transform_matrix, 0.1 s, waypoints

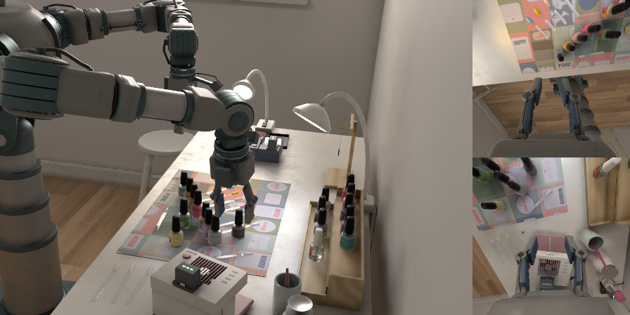R 579 -314 167, 6 16 -99, 94 -34 1, 50. L 425 80 195, 0 -1 -100, -33 -95 0, 34. Base. Camera 601 -1226 684, -2 92 -40, 100 4 4
right matrix: 0.330 0.942 0.063 0.579 0.929 -0.336 0.158 -0.314 0.170 0.006 -0.985 0.167; gripper: 0.050
left matrix: 0.946 -0.325 0.001 0.425 -0.325 -0.946 -0.005 0.080 0.003 0.004 -1.000 0.195; gripper: 0.034
base: 0.000 0.000 0.000

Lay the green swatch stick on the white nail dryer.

done
